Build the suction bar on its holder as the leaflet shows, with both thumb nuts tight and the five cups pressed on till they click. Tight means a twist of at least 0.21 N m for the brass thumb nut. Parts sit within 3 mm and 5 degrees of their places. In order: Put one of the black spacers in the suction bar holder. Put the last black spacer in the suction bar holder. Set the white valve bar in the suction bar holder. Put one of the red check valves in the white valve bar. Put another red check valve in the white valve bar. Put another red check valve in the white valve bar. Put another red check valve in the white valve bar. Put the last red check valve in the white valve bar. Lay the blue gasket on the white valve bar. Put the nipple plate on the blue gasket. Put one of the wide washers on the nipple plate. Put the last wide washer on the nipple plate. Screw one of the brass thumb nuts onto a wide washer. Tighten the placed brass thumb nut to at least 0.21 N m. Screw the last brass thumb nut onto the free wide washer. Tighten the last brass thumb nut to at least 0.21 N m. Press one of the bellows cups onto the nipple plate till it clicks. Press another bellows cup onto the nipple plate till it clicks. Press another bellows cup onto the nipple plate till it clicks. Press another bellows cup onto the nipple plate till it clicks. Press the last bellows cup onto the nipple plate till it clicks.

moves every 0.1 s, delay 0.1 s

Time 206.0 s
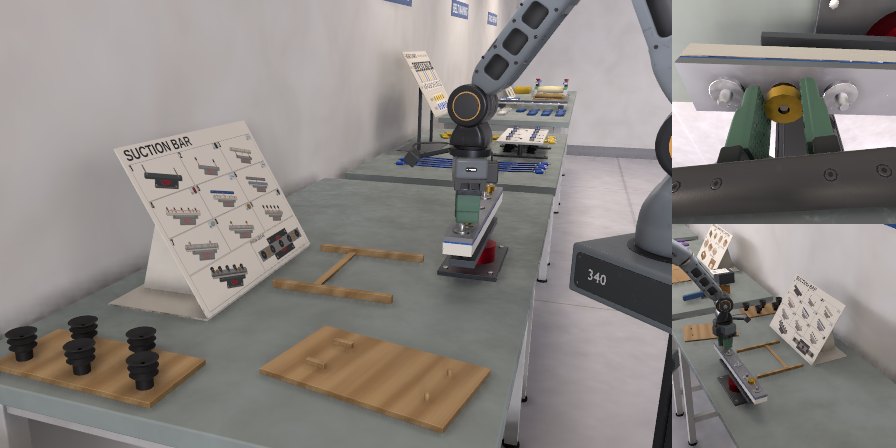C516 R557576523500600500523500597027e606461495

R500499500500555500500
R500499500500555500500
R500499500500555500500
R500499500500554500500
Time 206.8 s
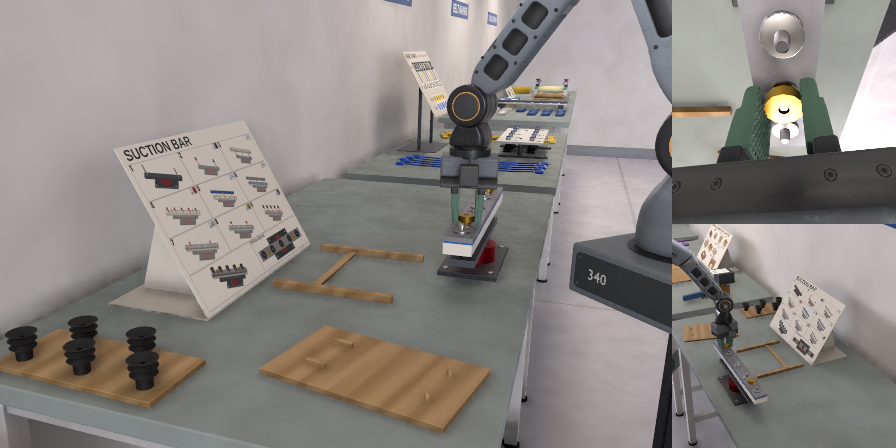C516 R557576523501600500596500471027e606462496

R500499500500555500500
R500499500500554500500
R500499500500554500514
R500499500500555500511
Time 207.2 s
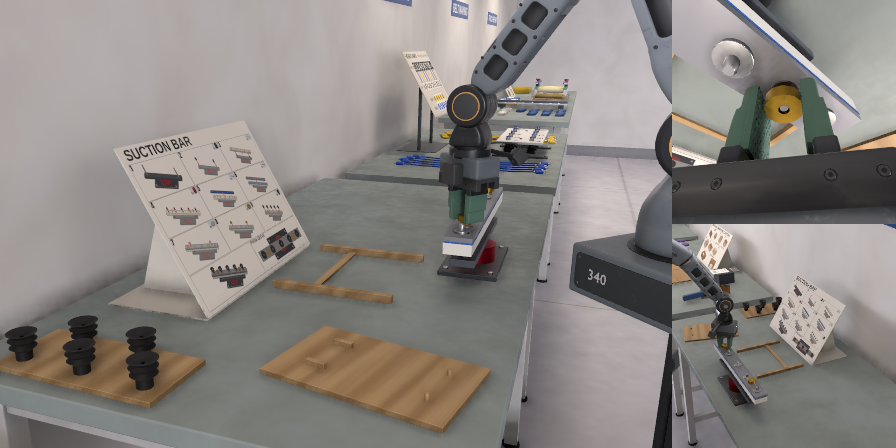C516 R557576523501600500544500410027e606462496

R500499500500551500500
R500499500500532500500
R500499500500512500500
hold
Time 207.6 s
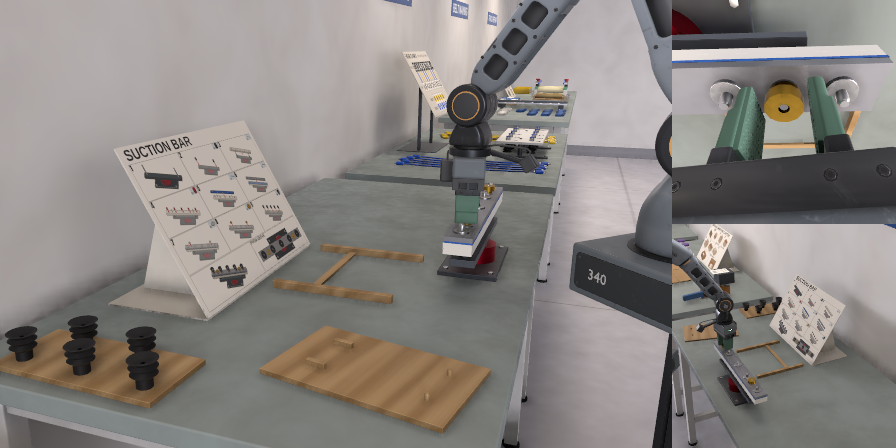C516 R557576523501600500478500402038e606461496

hold
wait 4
R500501500
hold
hold
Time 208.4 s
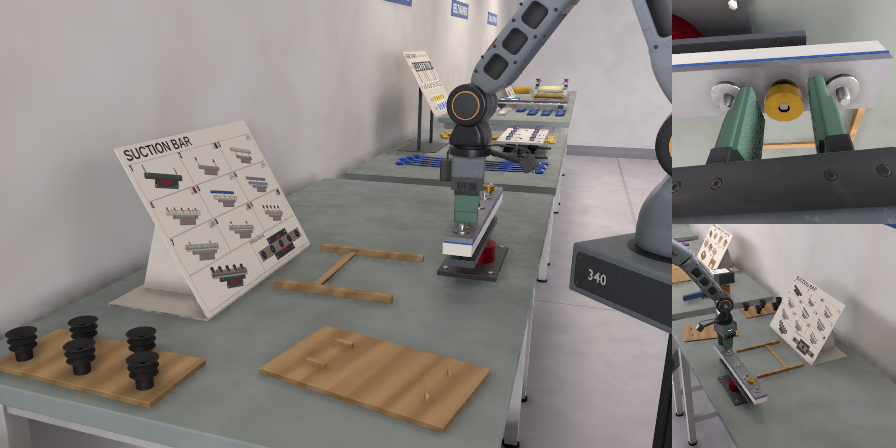C516 R557576523501600500476500403038e606462496

hold
R500500500500477500500
R500500500500454500500
R500500500500446500500
